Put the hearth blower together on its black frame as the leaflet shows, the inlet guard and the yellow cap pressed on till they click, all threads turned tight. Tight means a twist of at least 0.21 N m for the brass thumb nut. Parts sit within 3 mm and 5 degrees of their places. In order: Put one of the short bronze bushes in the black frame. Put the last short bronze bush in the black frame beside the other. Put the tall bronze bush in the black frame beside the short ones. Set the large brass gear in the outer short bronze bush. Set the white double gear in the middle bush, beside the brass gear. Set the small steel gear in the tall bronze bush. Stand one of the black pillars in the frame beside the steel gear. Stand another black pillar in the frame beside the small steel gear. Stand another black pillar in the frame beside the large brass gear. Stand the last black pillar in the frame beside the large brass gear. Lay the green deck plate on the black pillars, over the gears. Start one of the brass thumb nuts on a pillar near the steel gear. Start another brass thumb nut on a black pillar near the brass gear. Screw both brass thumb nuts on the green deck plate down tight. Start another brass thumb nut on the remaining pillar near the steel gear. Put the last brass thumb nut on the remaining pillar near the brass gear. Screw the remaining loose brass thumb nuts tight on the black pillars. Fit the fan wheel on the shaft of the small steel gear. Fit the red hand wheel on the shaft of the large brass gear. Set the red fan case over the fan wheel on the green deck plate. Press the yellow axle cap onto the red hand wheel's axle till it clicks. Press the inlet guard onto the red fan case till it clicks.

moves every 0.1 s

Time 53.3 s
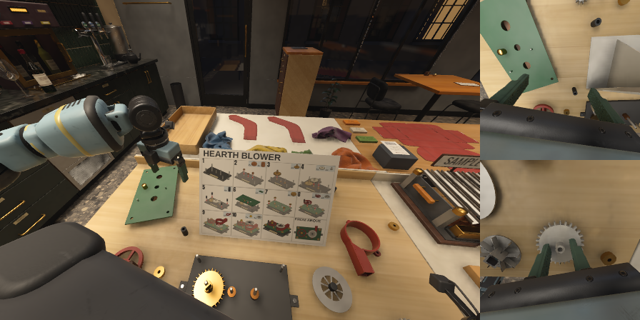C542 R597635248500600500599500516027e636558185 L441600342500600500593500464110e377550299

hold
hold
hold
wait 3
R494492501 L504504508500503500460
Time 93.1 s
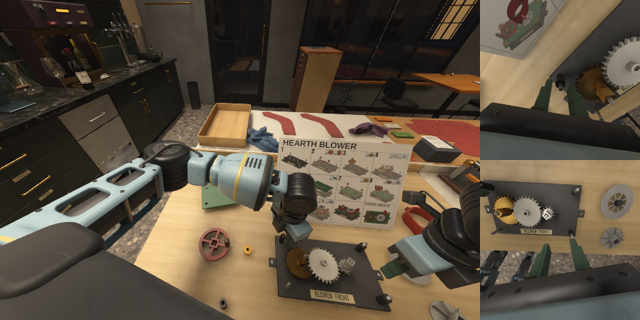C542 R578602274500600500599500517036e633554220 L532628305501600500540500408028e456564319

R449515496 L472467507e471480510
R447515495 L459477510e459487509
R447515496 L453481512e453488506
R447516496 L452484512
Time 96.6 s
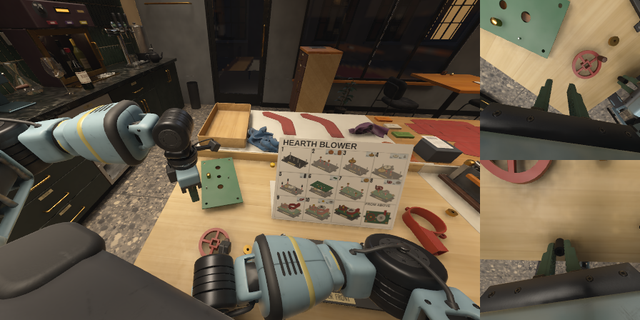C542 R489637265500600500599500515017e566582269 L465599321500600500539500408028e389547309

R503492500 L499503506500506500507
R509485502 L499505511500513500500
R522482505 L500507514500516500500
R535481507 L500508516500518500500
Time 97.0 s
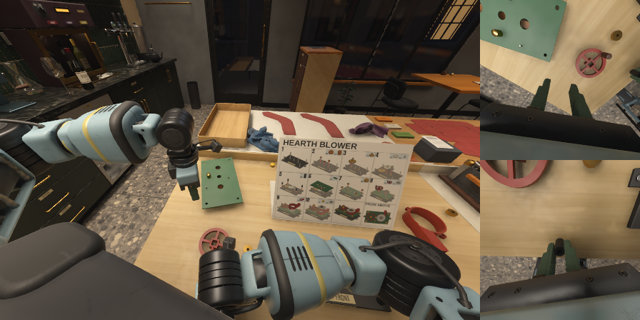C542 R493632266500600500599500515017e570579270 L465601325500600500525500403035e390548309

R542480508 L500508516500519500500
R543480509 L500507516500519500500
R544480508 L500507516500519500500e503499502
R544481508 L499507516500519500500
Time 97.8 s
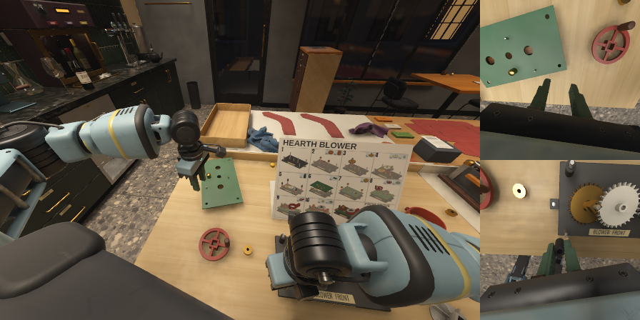C542 R526617273499600500599501516017e603567259 L465607339500600500473500404035e393550312

R509499502 L499507516500519500500
L499507516500519500500
L500508516500519500500
L500508516501518500500
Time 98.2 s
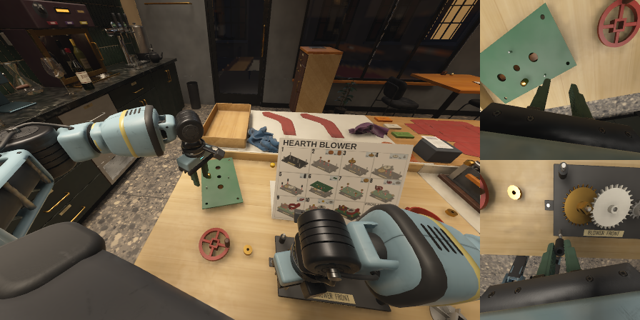C542 R530617274500600500599500516017e605567257 L465611346500600500443500418035e396552313

L500507516501518500500e507499504
Re500496501 L499507516500519500500
L500507517500519500500
L499508516500519500500
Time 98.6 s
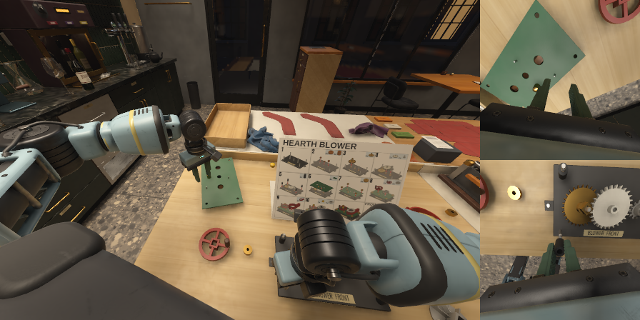C542 R530617274500600500599500516017e605566258 L464614354500600500423500436035e399552315

L499508516500519500500
L500507516500519500500
L500507516501518500500
L500507516501518499500
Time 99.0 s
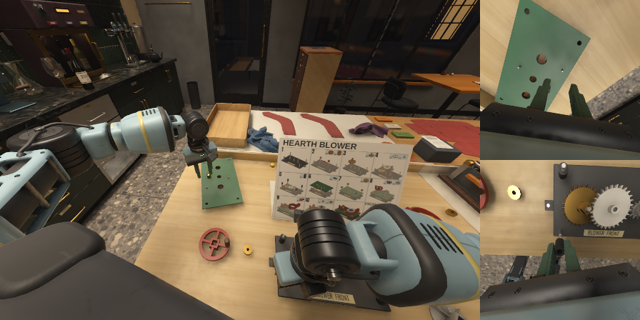C542 R530617274500600500599500516017e605566258 L464618360500600500408500460035e402554316

L500507516500519499500
L499507516500519500500
L500508516500519500500
L500508516501519500500
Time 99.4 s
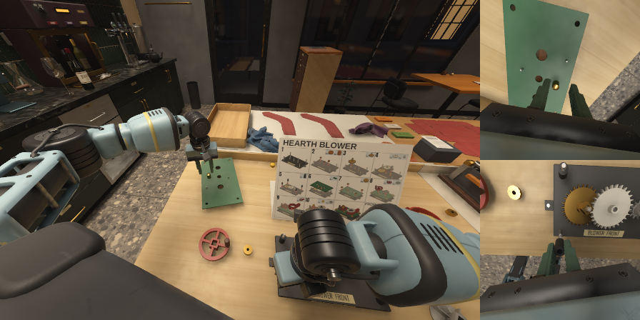C542 R530617274500600500599500516017e605566258 L464620367500600500401500484035e407555318

L500507516501519500500
L499507516500518500500e512500504
L499509514500515500500
L500510510501512500500
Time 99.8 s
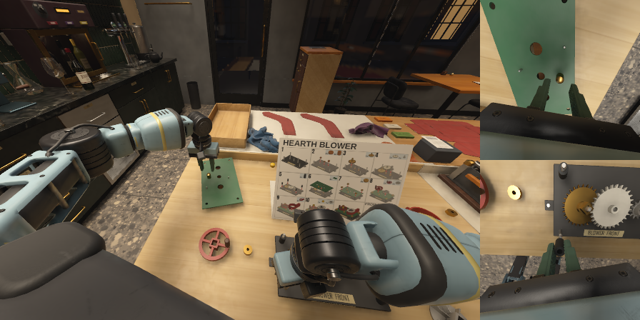C542 R530617274500600500599500516017e605566258 L464624374500600500401500513035e412556319

L500507505501507500500
L500502502500502500500
hold
L500500500
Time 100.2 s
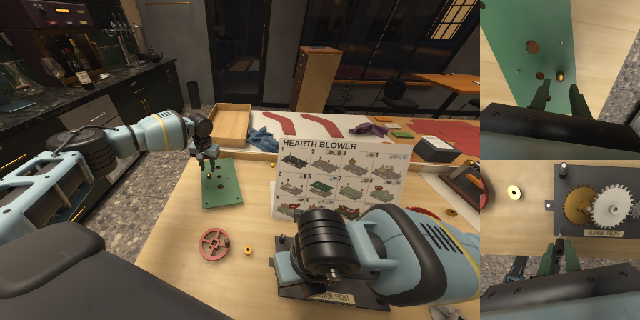C542 R530617274500600500599500516017e605566258 L464626375500600500402500519035e413557320

L500501500
R501504500 L499505497
R502509500 L499511495
R501512500 L499517496
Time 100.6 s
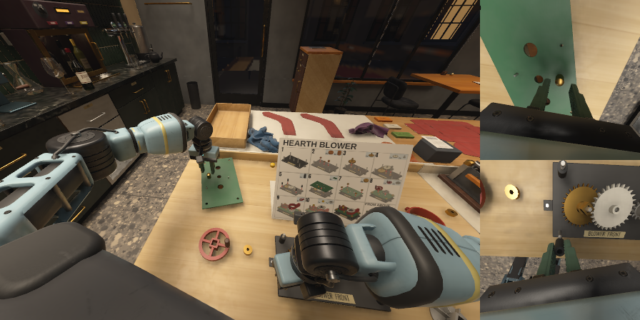C542 R530619274500600500599500516017e606567257 L464629374500600500402500519035e412558319

R500511500 L500519498
R500510500 L500517500
R500510501 L500511500500500500464
R500515500 L500506500
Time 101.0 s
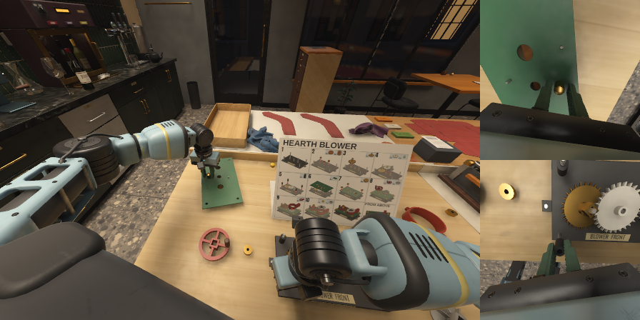C542 R530623274500600500599500516017e605569256 L463635374500600500402500519027e413561319

R500520500
R500523500
R500521500
R500516500
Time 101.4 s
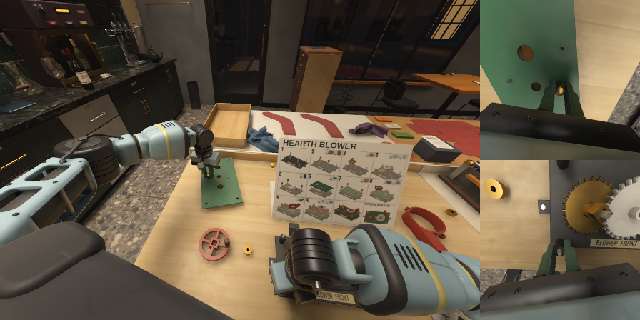C542 R530633274500600500599500516017e605574255 L464635374500600500402500519017e413562319

R500510500
hold
hold
hold
R500500500500500500519
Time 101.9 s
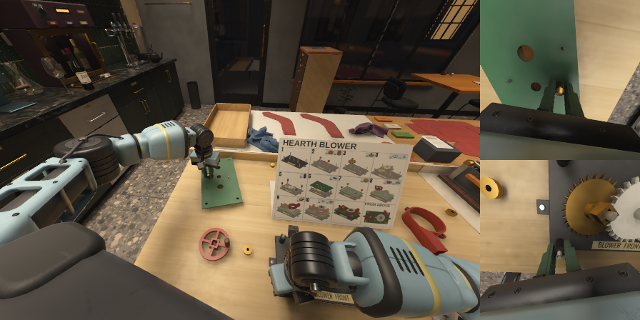C542 R530635274500600500599500516017e605576254 L464635374500600500402500519017e413562319

hold
hold
hold
hold
hold
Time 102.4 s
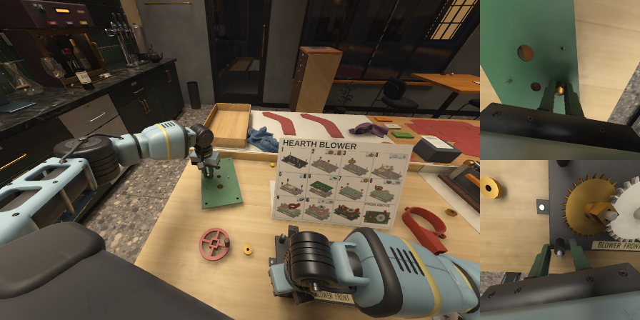C542 R530635274500600500599500516036e605576254 L464635374500600500402500519017e413562319

R500490500 L501491498
R501478500500500500508 L504481493500498500500
R507465499500498500500 L514471481501494499500e489484499
R517459497500496500500 L521468468500490499500
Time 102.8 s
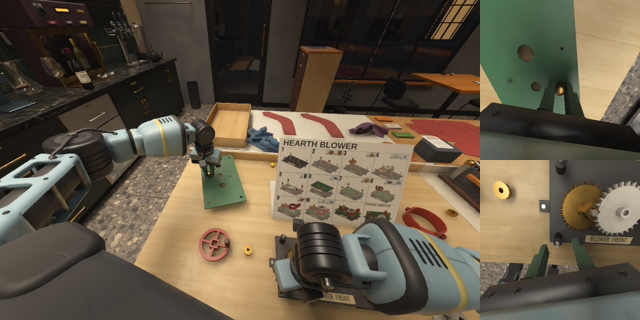C542 R532624273500600500598500518044e607571254 L467628368499600501401499513017e411558318

R532468495500491499500e528475483 L525468461500489499500
R545484493500487499500e537480468 L525470459500488499500
R552497492500486500500e539486457 L526472458499487499500
R554503492500485500500e537489451 L526472458499487499500
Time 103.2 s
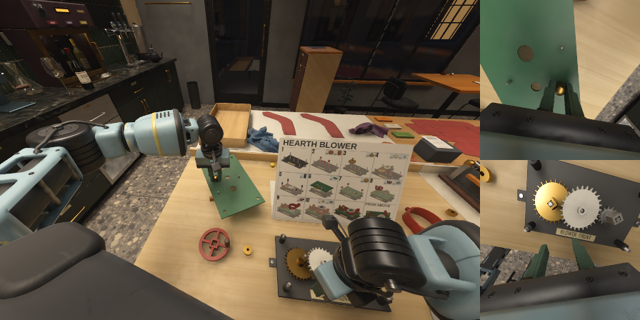C542 R548618271500600501594500533044e620562242 L476617353499600501400499497017e408553318

R554505491499485500500 L526471458500488499500
R554505491499485499500 L526471459500488499500
R554506491500485499500 L527471458499487499500
R554506492500485500500 L527473459500487499500
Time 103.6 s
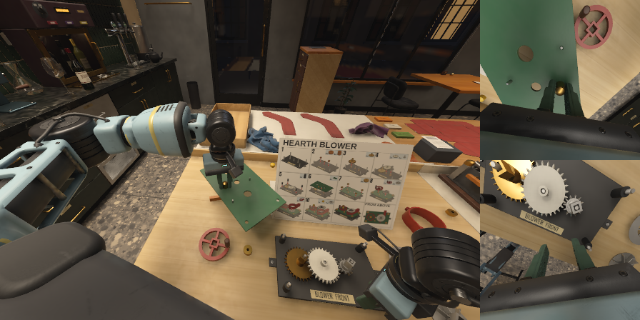C542 R574620267500600500583500555044e632559220 L488605333499600500403499475017e412549320

R554505492500485500500 L531481460500487499500e523491506
R554505492500485499500 L536490461500487499500e531494507
R554505492500484499500 L540500463500486499500e538500507
R554506492500484500500 L542506465500486499500e543504505
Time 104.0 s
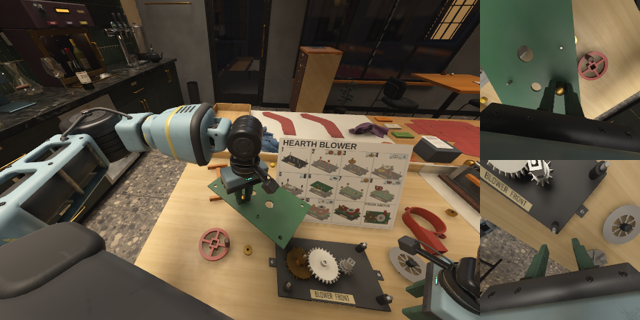C542 R598622264500600500569500573044e637555200 L504602317499600500410499455017e425547323

R554505492500485500500 L543508466500486499500e545505503
R553505492500485499500 L543508467501486499500e547505500
R553505491500485499500 L542509466501486499500e548507497
R553504492500485500500 L542508467501486499500e547506494
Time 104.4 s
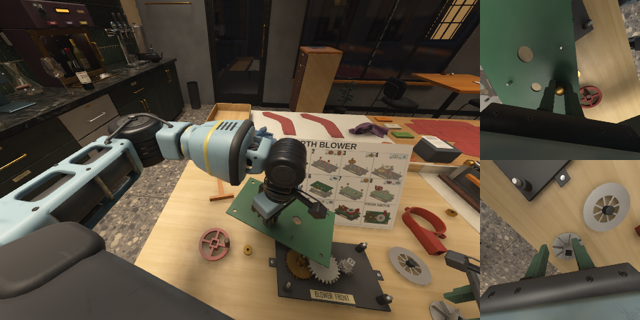C542 R618624261500600500553500585044e637553188 L520606304499600500420499440017e446550323

R554505492500484500500 L542509466500486499500e547506491
R553505492500484499500 L542508467500486499500e546506488
R554505491500485499500 L542508466501486498500e548507484
R553505492500485500500 L542508467501487499500e546507481
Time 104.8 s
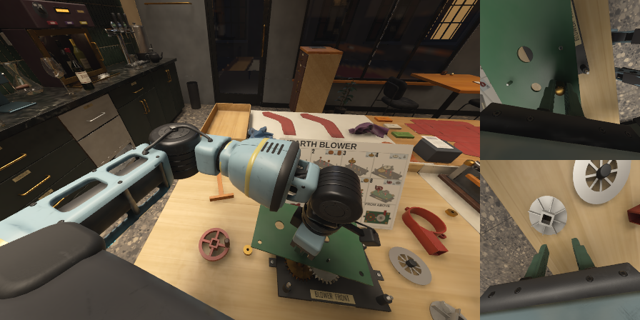C542 R644627257500600500530500595044e636552183 L540611288499600500437499422017e466553317

R553505492500485500500 L542508467501487499500e545506478
R553505492500485499500 L539508469501487499500e541505477
R553506492500485499500 L529508476501490499500e529505481
R553505492500484499500 L518507486501494499500e517504487
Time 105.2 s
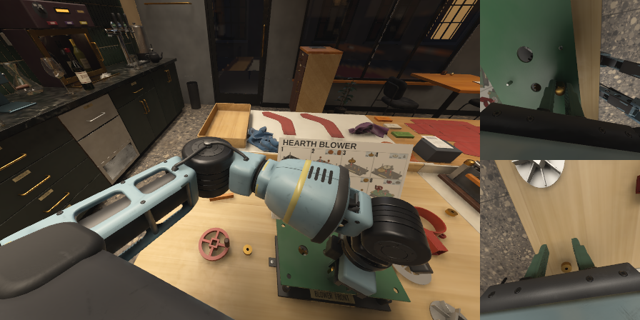C542 R667629254499600500509500600044e636553185 L554615276499600500451500413017e483556308

R552504492500484499500 L508503494e507502494
R549505493500486499500 Le502501499
R536506495500490499500 L500498500
R522507497500493499500
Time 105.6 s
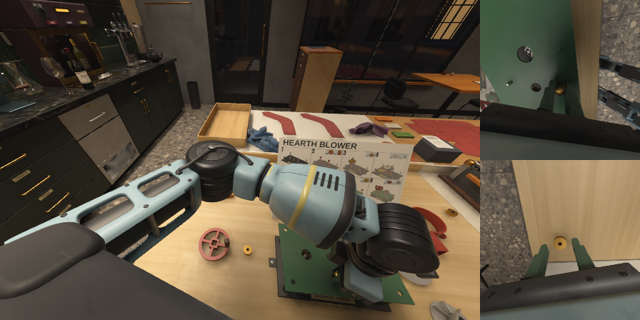C542 R685632251500600500491500600044e637555193 L556616275500600500452500412017e485557306

R510505499 L500498501501500499500
R503502500
hold
hold
hold
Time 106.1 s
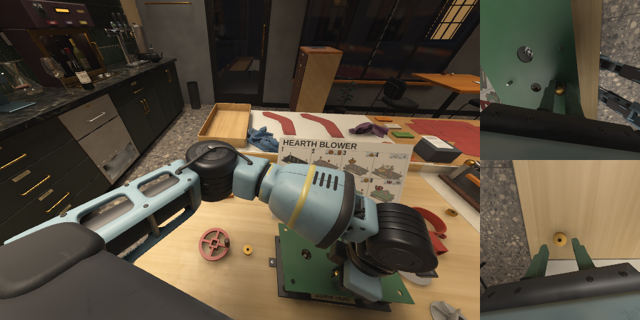C542 R687633251500600500489500599044e637556195 L556616275500600500452500412017e485557306

L500500500501501498500
L500503500502502497500
L500506501502502498500
L500506501
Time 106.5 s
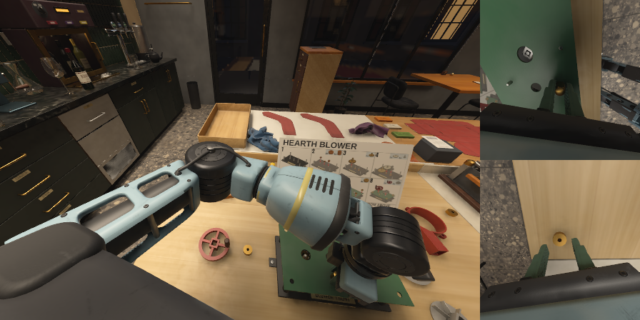C542 R687633251500600500489500599044e637556195 L556618275503600501450502413017e485558307

hold
hold
hold
R499509499 L500503500
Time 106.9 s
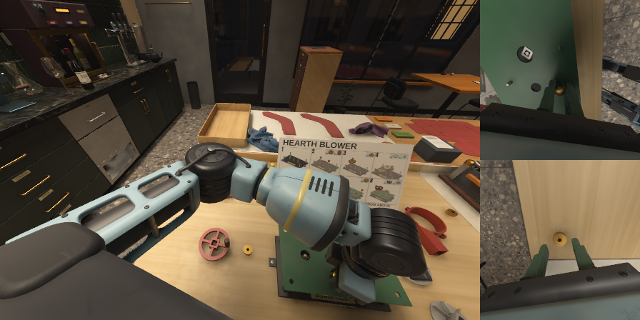C542 R687633251500600500489500599044e637556195 L556619275503600501450502413017e485559307

R498518499500501500500 L501507500500500499500
R499520500 L501509500
R500516500500501500460 L500509500
R500510500500500500460 L500509500501500500500
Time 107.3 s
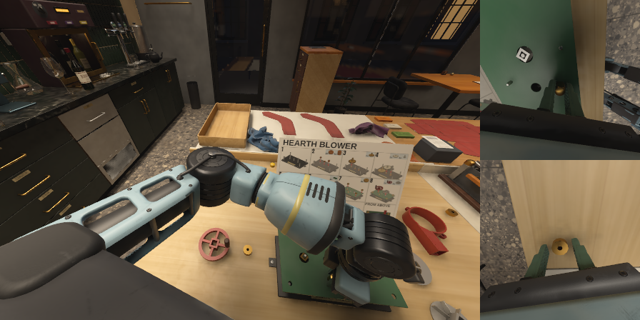C542 R686641250500600500490500600037e636559197 L556624275503600500450502413017e484561306

R499503499500500500460 L500509500
R500500500500500500470 L500509500
L500508500
L500504501e500499500
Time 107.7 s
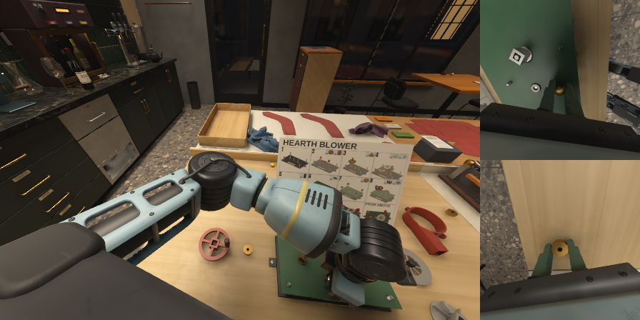C542 R686641250500600500490500599027e636559198 L556628275503600500450501413017e484564306

Le501497500
hold
L500498500
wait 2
L500500500500500500519
hold
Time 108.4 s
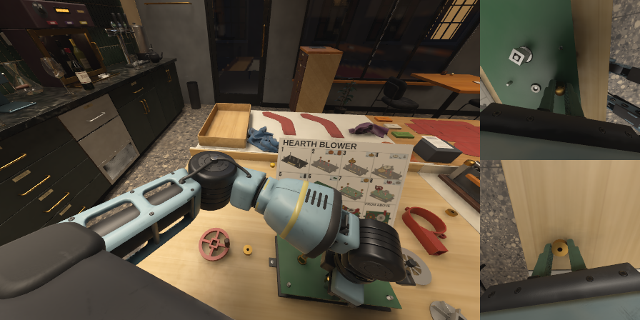C542 R686641250500600500490500599027e636559198 L556628275503600500450501413023e484564306

hold
hold
hold
hold
R494493501500498500500 L500490500
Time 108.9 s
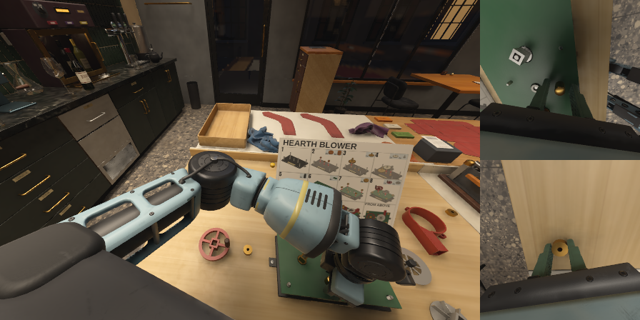C542 R686641250500600500490500599027e636559198 L556628275503600500450501413036e484564306

R486486503500496500500 L499479500
R471484505500491500500 L496466501500499500500
R456487507500486500500 L491460504500498500508e493477509
R449488509500484500500 L477470511500494500500e481481515
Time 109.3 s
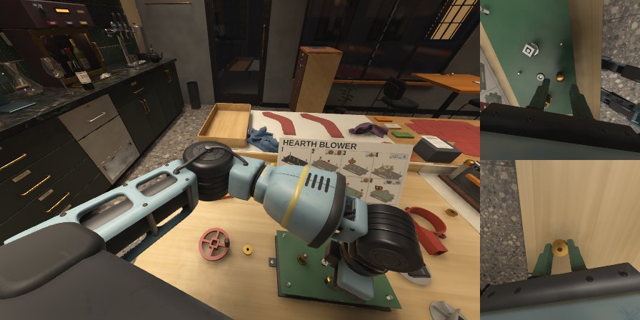C542 R674635253501600500477500597027e637555190 L554616276503600500451502413044e483557308

R447488510500484501500 L464488518500489501500
R447489510500484501500 L457506521500487501500
R447489509499483501500 L457516521500488501500
R448489509499483501500 L457521520499488501500
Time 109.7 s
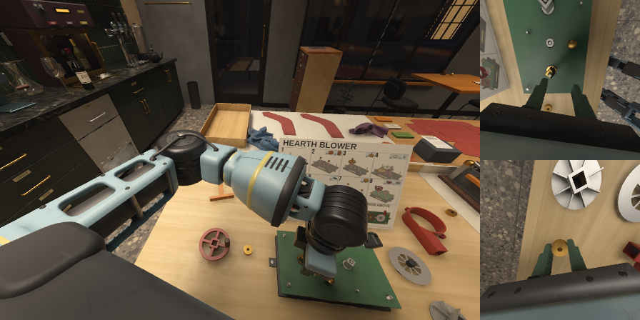C542 R652631257501600500454500589027e636553184 L537616284502600501467501406044e467557317

R448489509500484500500 L457522520499488501500
R447489510500484500500 L457522521500487501500e456508510
R447489510500484501500e501498510 L457522521500487501500
R448489510500483501500e501499514 L458520520500488501500
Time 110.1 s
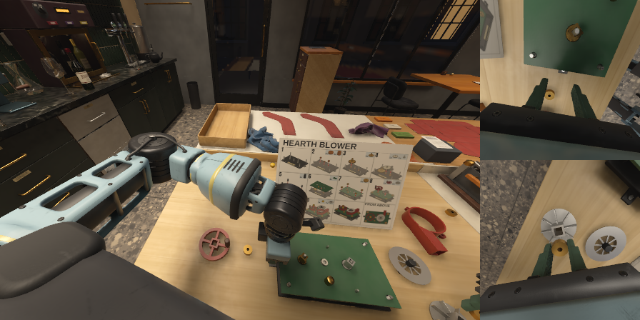C542 R629626261501600500434500575027e637553186 L519625293501600500485500401044e447561321

R448489509500483501500e501500518 L461520518500489501500
R447489509500484500500 L471518514500492501500
R448488510500484500500 L483514508500495501500
R449489510500484501500 L493507504
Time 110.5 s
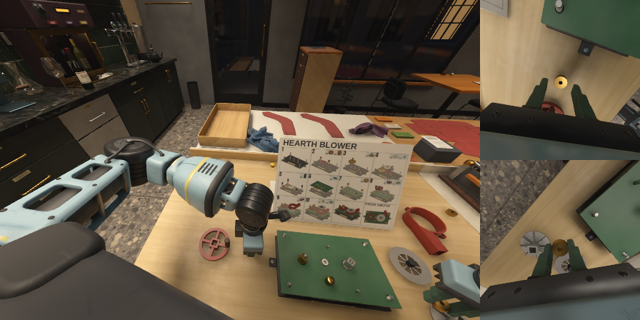C542 R610621264501600500419501559027e637553195 L507632299500600500497500400044e434564322

R452491509500485501500
R462494507500488500500
R476498504500492500500
R488500502
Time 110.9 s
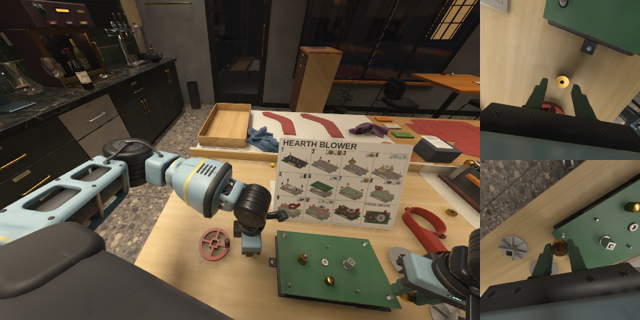C542 R591618267501600500409500541027e636555205 L506633299500600500498500400044e434565321

hold
hold
hold
L499509498500502500500
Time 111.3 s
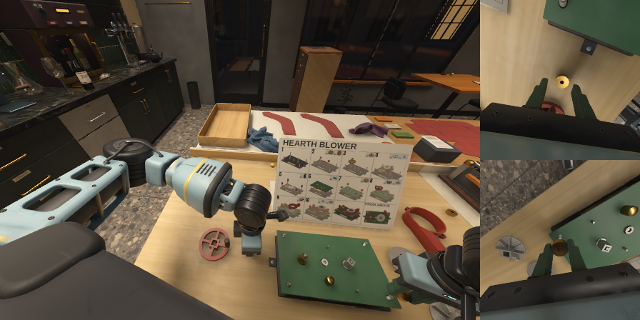C542 R590618268500600500409500541027e636555206 L506633299500600500498500400044e433565322

L498518496500503499500
L498520496
L499517499
L500510500
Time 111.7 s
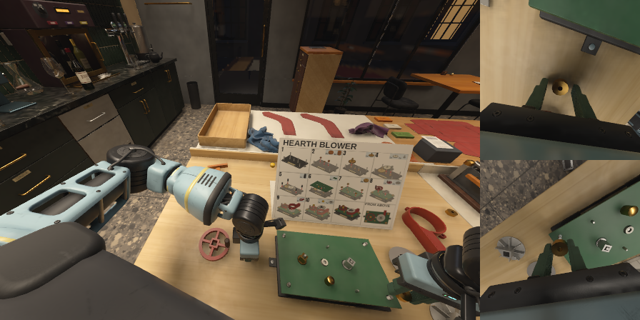C542 R590618268500600500409500541027e636555206 L505641298501600500495500400044e433569320

hold
L500500500
L500500500500500501460
L500500500500500501460
L500500500500500500460
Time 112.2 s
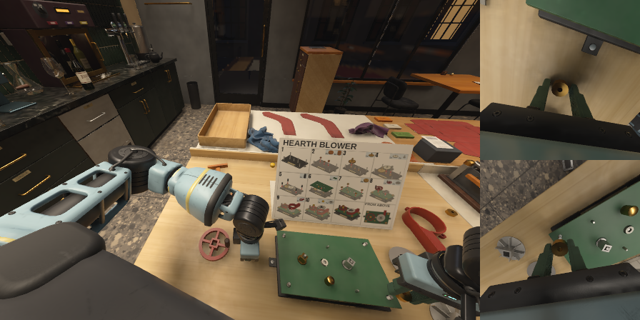C542 R590618268500600500409500541027e636555206 L505641298500600500495500400029e434570320

L500500500500500500471
hold
hold
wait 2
L503492497
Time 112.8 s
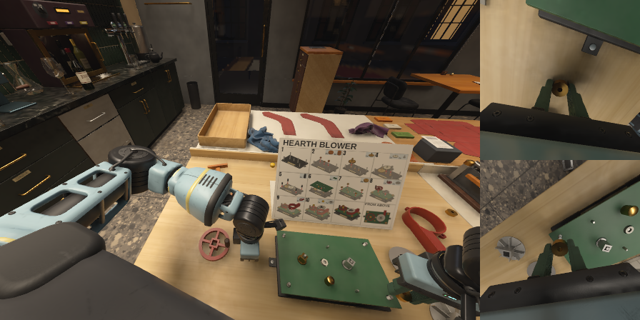C542 R590618268500600500409500541027e636555206 L505641298500600500495500400027e434570320

L508483492
L518476483
L527474474e534490501
L532473469e542489499
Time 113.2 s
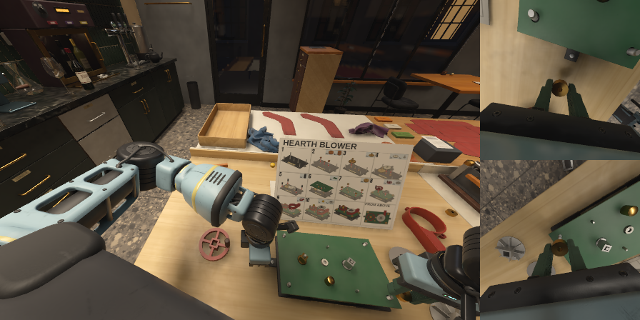C542 R590618268500600500409500541027e636555206 L512633291500600500495500400027e442566321

L533472468
L532473469499501500500
L530475471
L523483477
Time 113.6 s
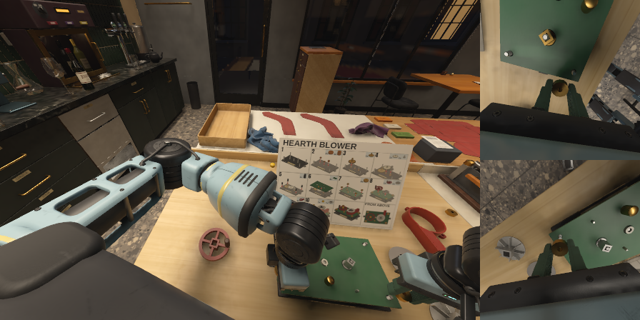C542 R590618268500600500409500541027e636555206 L526621278500600500495500400027e460563318

L515492486
L508498493
hold
hold
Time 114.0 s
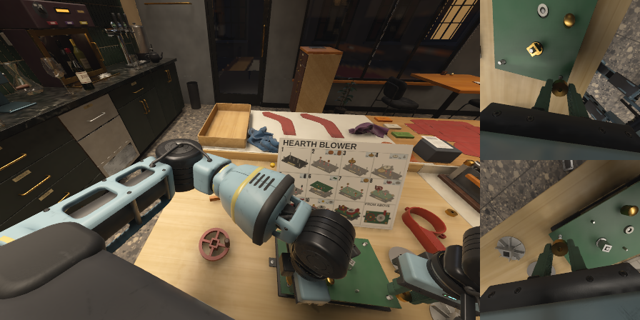C542 R590618268500600500409500541027e636555206 L530619274500600500495500400027e466562316

hold
R500505499499500500500e500498502 L499505500
R499510499 L499510499501500501500
R499514500 L500514499
